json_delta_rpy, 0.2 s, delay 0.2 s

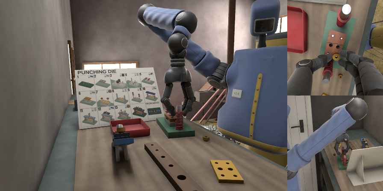R 557 -2 94, 0 1 -100, -99 11 0, 19, tips 0 -21 176, 15 21 178, -15 20 177. Camera 1019 638 281, -43 -89 -15, -90 44 -3

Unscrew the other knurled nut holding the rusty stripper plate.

{"arm": {"position": {"x": -1.1, "y": -0.5, "z": -0.8}, "rotation": {"roll": 0.2, "pitch": 0.0, "yaw": -20.9}, "thumb": {"thumb_x": 0.0, "thumb_y": 4.5, "thumb_z": 1.0}, "index": {"index_x": 0.0, "index_y": -4.1, "index_z": 1.1}, "middle": {"middle_x": 0.0, "middle_y": -3.5, "middle_z": 1.0}}}
